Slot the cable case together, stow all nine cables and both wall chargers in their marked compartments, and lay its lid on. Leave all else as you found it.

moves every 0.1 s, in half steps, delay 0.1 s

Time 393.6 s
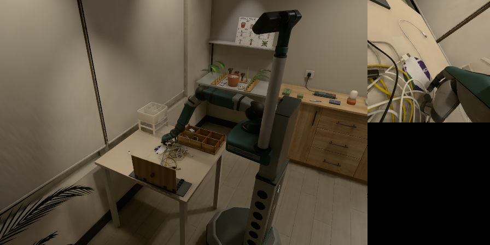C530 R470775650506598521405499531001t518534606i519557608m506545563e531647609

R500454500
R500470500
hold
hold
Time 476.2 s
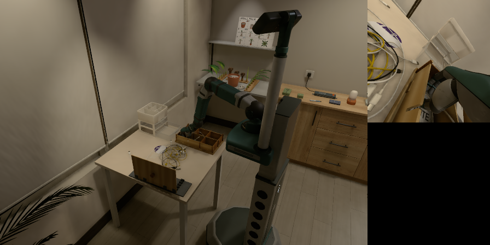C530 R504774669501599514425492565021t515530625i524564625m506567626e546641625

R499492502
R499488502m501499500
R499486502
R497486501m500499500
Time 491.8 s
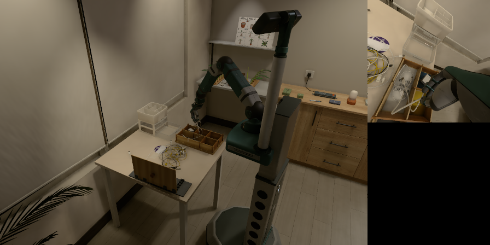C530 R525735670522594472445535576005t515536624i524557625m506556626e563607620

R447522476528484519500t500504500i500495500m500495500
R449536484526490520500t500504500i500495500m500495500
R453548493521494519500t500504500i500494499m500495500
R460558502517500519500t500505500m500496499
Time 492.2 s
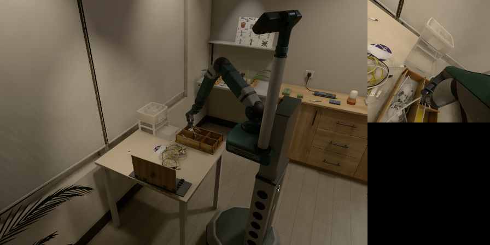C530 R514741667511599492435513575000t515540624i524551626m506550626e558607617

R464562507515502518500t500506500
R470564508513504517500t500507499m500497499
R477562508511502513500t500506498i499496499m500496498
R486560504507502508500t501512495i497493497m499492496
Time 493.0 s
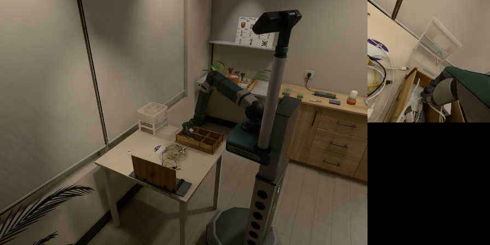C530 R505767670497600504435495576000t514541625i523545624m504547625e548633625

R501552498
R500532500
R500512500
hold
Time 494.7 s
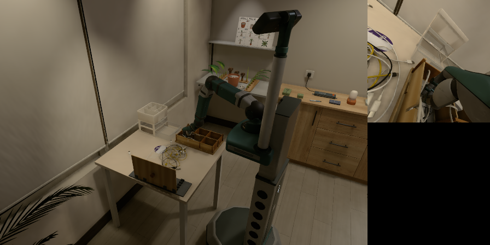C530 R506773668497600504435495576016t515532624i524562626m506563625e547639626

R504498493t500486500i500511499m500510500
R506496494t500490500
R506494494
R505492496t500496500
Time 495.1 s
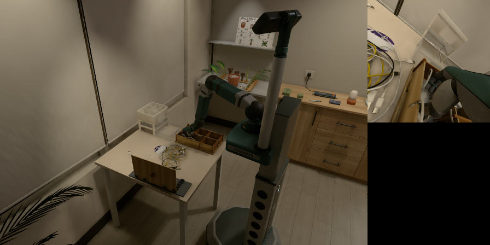C530 R507773667497600504435495576039t515518624i524572625m506573625e547638625

R503490495t500499500
R504482493t500502500
R507474492t500504500
R508464491t500504500
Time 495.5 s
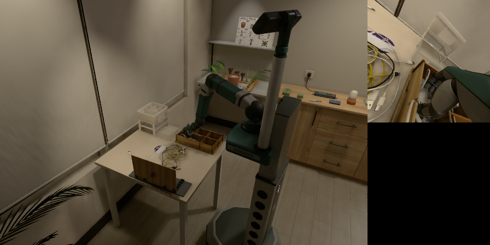C530 R508769666497600504435495576039t515519624i524573625m506573625e548634625

R508458491500500500500
R503444495
R501436498
R500456500
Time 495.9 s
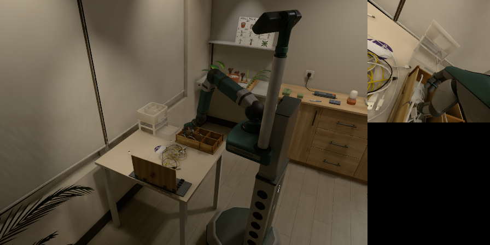C530 R509760665497600504435494576037t516521624i524573625m506573625e549627623

R500482500
hold
hold
R500462500
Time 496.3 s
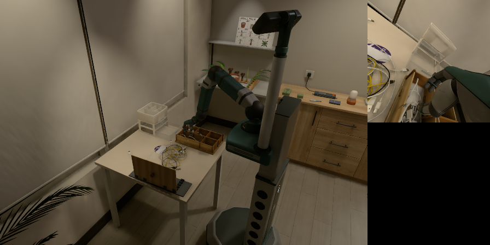C530 R509756665497600504435495576037t516521624i524573625m506573625e551622621

R502424501498500499500
R512404507492504493500
R530416513483508485500
R556442528467512474500
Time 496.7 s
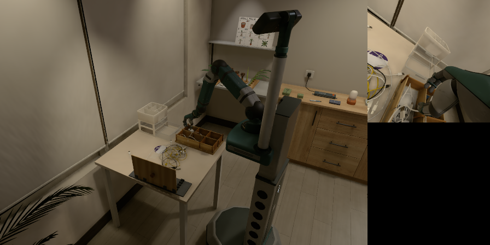C530 R512740666501600499437502578037t516521624i524573625m506573625e557608616

R580466542451518465500
R592478549443522460500
R591482546443520462500
R562488529463514476500
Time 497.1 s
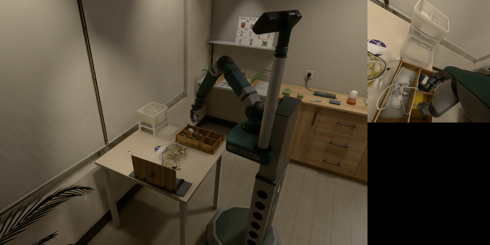C530 R527734672521592467451539578037t516521624i524573625m506573625e563606620

R527494513483506490500
hold
hold
R464516486518462506500t500504500i500496500m500495500
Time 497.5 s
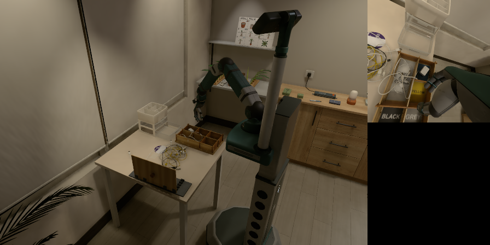C530 R533733674526586455458552574037t516521624i524573625m506573625e566610624

R428530469533424510500
R407538457545406510500t500504500i500496500
R413544459546412508500t500501500i499500500m500499500
R443556474534438506500t500506499i499498500m500497499
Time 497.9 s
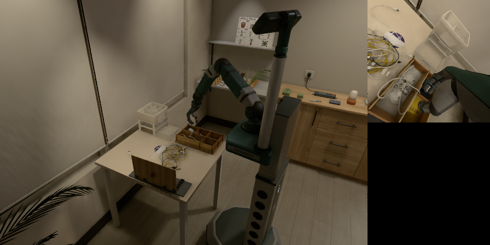C530 R517740669534594498419531549028t516525624i524569625m506568625e557610618

R475566488520468502500t500501500i500499500m500499500
R498566496t500506498i500496499m500497499
R505558499t500501500i500499500m500499500
R509546501502502501500t500506499i500497500m500497499
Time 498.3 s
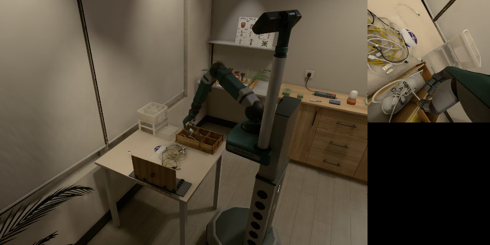C530 R515753668533594510412527540021t516530623i523566625m506565624e552618621

R510534503t500498501i500501501m500500501
R506520501t499496501m500502501
hold
hold
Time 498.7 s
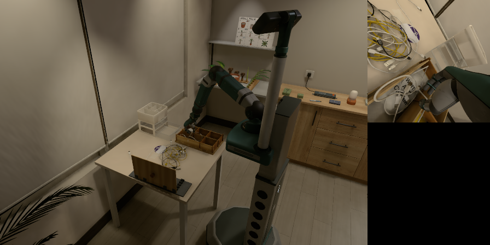C530 R516758668533594511412526541024t515527624i523567626m506566625e552622623

hold
Rt500505500i500495500m500495500
Rt500505500
Ri500494500m500495500
Rt500504500i500494500m500495500
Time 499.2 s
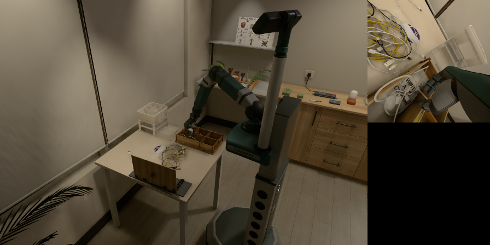C530 R516758668533594511412526541017t515531624i523562626m506562625e552622623

Ri500494500m500495500
Rt500503500i500494500m500495500
Rt500504500i500494500m500495500
Rt500504500i500494499m500495500
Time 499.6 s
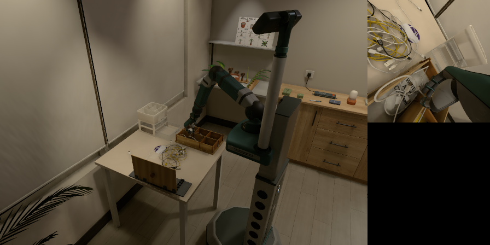C530 R516758668533594511412526541007t515534624i524555626m506556625e552622623

Rt500504500i500493499m500495500
Rt500504500i500494499m500495500
Rt500505500m500494500
Rt500506500
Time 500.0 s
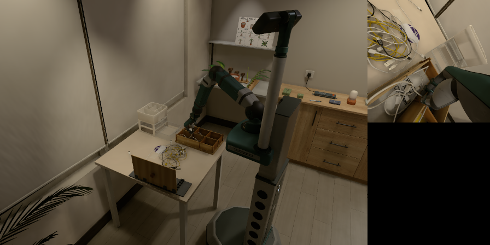C530 R516758668533594511412526541000t515537625i524549625m506552626e552622623

Rt500507500m500496499
Rt500508499
hold
Rt501510496i498496498m499494497
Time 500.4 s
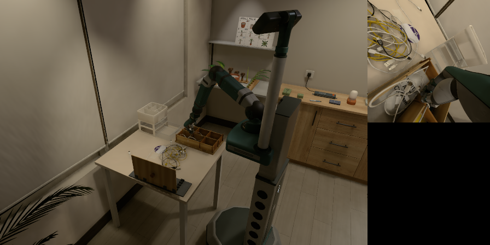C530 R516758668533594511412526541000t515540626i524548625m507549627e552622623

Rt502516494i497493497m499491495
Rt502519492i497492497m498490494
R502496501
R502492501
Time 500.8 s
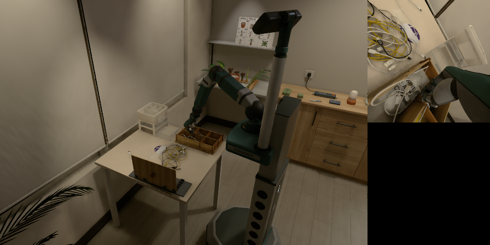C530 R516758668533594511412526541000t514542625i523547625m505549626e552622623

R500486500
R500482500
R500484500
hold
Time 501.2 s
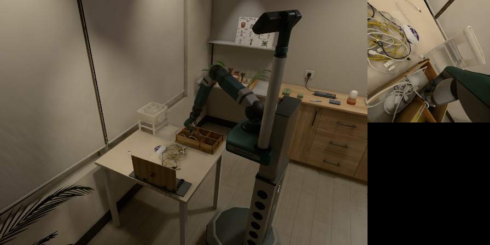C530 R517755668533594511412526541000t514545624i524547625m504545624e553620622

R500498500
Rt501502499i500501500m503503500
hold
Rt501505498i499498499m502501499
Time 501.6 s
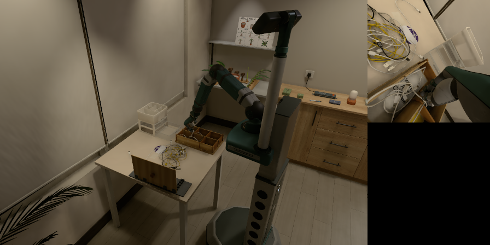C530 R517754668533594511412526541000t515544624i524549625m505548625e553619622

Rt501509497i498495498m500497498
Rt500504499i499498499m499500500
Rt500500499i499499499m499501500
Rm500502500
Rt500501499m500501500
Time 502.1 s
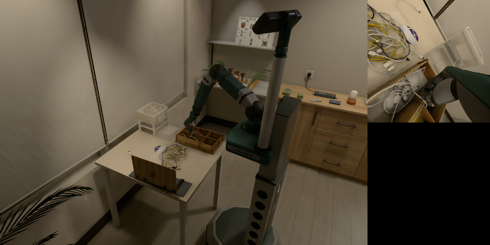C530 R517754668533594511412526541000t516544623i524551625m505549625e553619622

R500500500500502500500
R486496496506512513500i500499500
R467490493511526532500
R454492492514530540500
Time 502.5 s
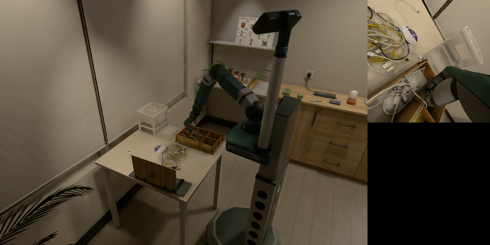C530 R514754668527596511413519546000t516545623i524552626m505549625e552618621

R447498495510526538500
R447510504504518528500
R448518509500510516500
R463516508t500500499m500501501
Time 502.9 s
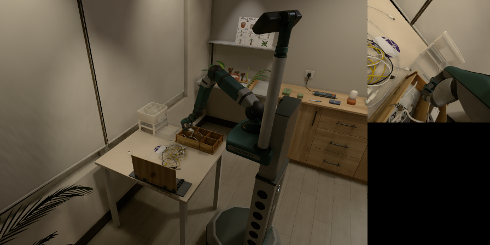C530 R505754668508599514420498560000t516545623i525552626m505549625e549621620

R482508503
Rm499501501
hold
R501500498m499501500
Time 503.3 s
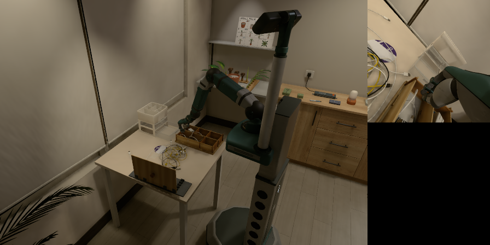C530 R500756669505599513421496561000t516544622i525551626m505550625e547625620

R520482493501494494500t501498500i500501500m500503500
R548458484503486483500t501490501i502510501m500510501
R568448479502480476500t501482501i501515501m501518502
R572460479501480475500t500483501i500515500m501516500
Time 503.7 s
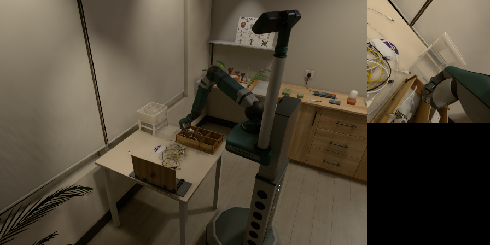C530 R506751667511598515417501556004t516538623i526557626m504557626e551616618

R555496488499486481500
R532536500t499496500i499504499m501503499
R514542504499500497500
R505522503t500500501
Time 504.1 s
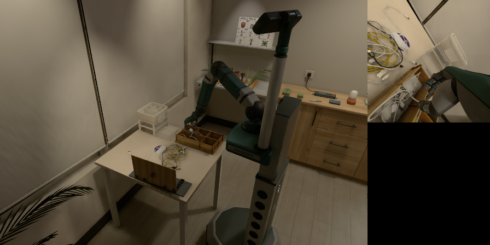C530 R516752665520596517413510549029t516524624i525568625m506569625e553616620

Rt500501501m500499500
R500500500i499499500
hold
hold
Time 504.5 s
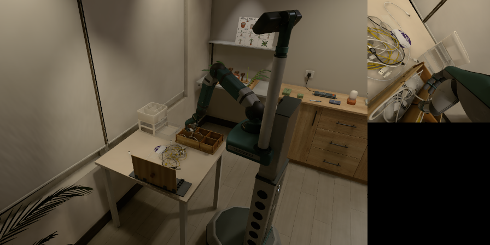C530 R516753665520596517414510550028t515525624i524568625m506568625e553617620

R503512502
R504522505
R503528506500502500500
R503526506
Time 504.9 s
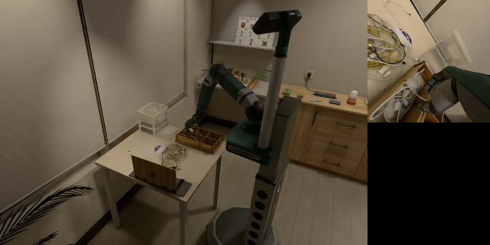C530 R517755666521596517414510550028t516525624i524568625m506568625e553619621

R504524505
R505520503
R503512502
hold
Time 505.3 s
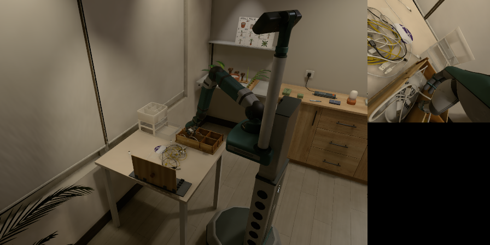C530 R517760667521596517414510550028t516525624i524568625m506568625e552623623

hold
hold
Rt500505500i500495500m501495500
hold
Rt500505500i500495500m500495500
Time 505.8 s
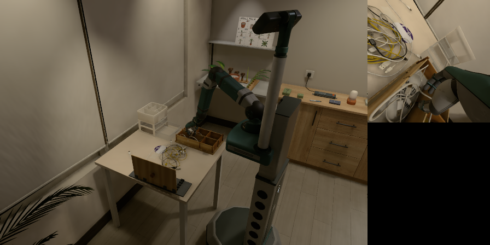C530 R517761667521596517414510550023t516528625i524565625m506566625e552624623

Rt499504500i500495500m500495500
Rt499504500i500495500m500495500
Rt500505500i500495500m500495500
Rt500505500i500495500m500494500
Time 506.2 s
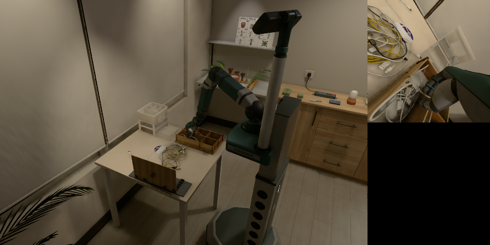C530 R517761667521596517414510550013t515532625i524560625m507560626e552624623

Rt500505500i500495500m500494500
Rt500505500i500494500m500494500
Rt500505500i500495500
Rt500505500i500494499m500494500
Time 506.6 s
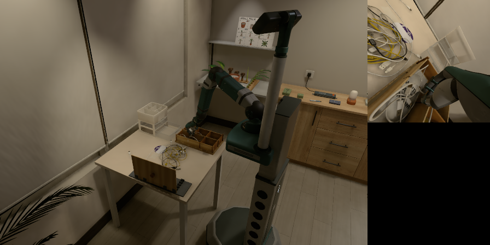C530 R517761667521596517414510550000t515539625i524553626m507552626e552624623

Rt500506500i500495499
Rt500506499m500496499
Ri499498499
Rt500509496i498495498m499494497
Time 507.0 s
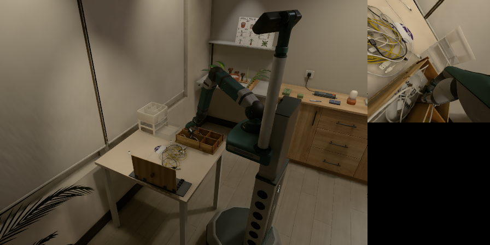C530 R517761667521596517414510550000t516541626i525549625m507549626e552624623

Rt501515494i497493497m498492496
Rt501519493i497492497m498491496
Rm499492496
R500498500
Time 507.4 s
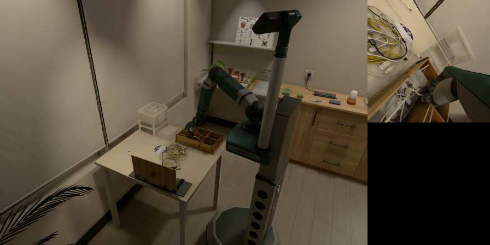C530 R517761667521596517414510550000t515541625i523548625m505545625e552624623

R500494500
R500486500
R500480500t501518493
R502484501
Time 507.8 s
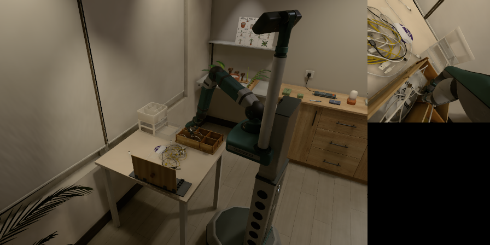C530 R517760667521596517414510550000t516542625i523548625m506544625e552622623

R502492501
hold
hold
hold
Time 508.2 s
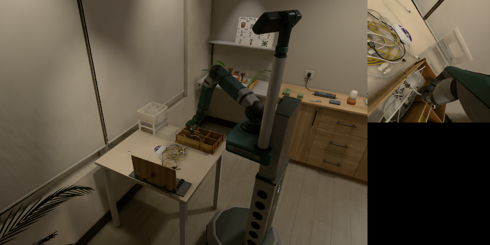C530 R518757667521596517414510551000t516542625i523548625m506544625e553621622

R479488497500508512500
R457480494501516522500
R445482496500516523500
R443494502498512520500
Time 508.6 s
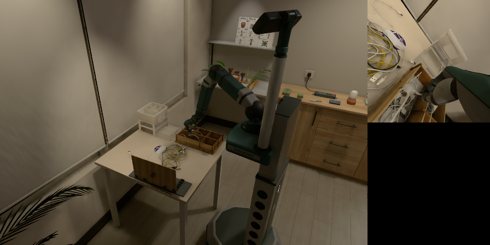C530 R510755666511598516418500557000t516542625i523548625m506544625e551620621

R444508509496508514500
R449518512497504510500
R467514509498502503500
R487504502
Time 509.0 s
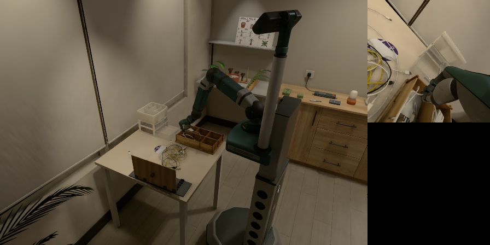C530 R500757668505599513421496561000t516542625i523548625m506544625e547625620

hold
hold
hold
hold
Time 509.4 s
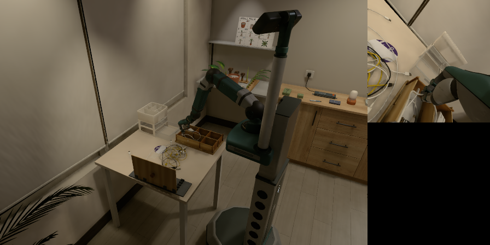C530 R500757668505599513421496561000t516542625i523548625m506544625e547625620

R500500500
hold
hold
hold
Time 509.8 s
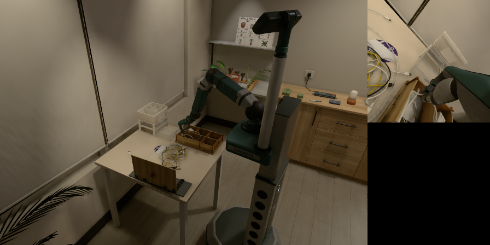C530 R500757668505599513421496561000t516542625i523548625m506544625e547625620

hold
hold
hold
hold
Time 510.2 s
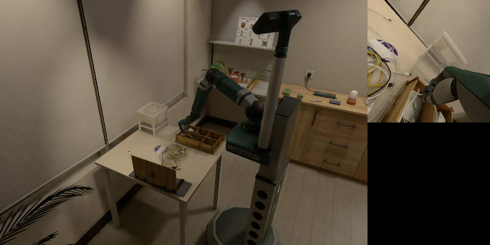C530 R500757668505599513421496561000t516542625i523548625m506544625e547625620

hold
hold
hold
hold
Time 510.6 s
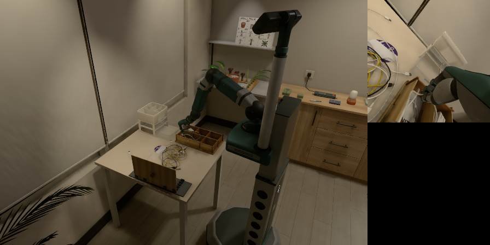C530 R500757668505599513421496561000t516542625i523548625m506544625e547625620

hold
R499510495499502502500
R498520487498504503500
R499528490498504503500
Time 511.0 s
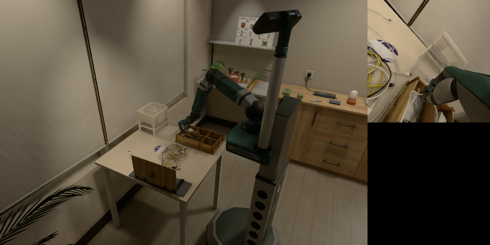C530 R500758667504599513421496561000t516542625i523548625m506544625e547626620

R502530497
R505530503500502500500
R509528508
R512522516500504500500
